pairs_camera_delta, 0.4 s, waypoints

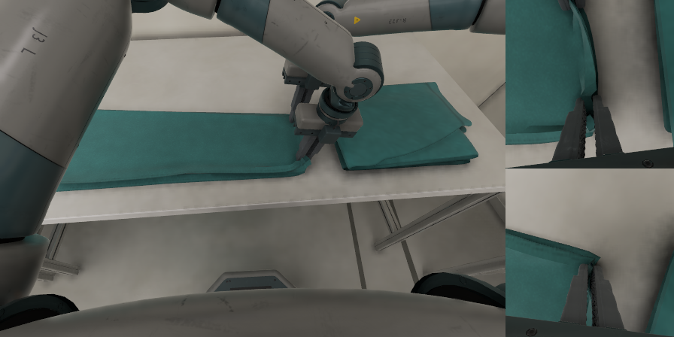R 124 -150 662, -13 60 79, 99 2 14, 7. L 133 -32 587, -13 47 87, 99 3 13, 11. Base. Head -3 57. Camera 493, 0 -54 -84

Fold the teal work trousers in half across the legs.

R: position x=-2 y=+2 z=+3 rotation rx=+0.0 ry=-0.2 rz=+0.1 grip=+1 | L: position x=-2 y=+1 z=+2 rotation rx=-0.4 ry=-0.3 rz=+0.1 grip=-5 | base forward=+0 left=+0 turn_left=+0.0 | head pan=-0.2 tilt=+0.0
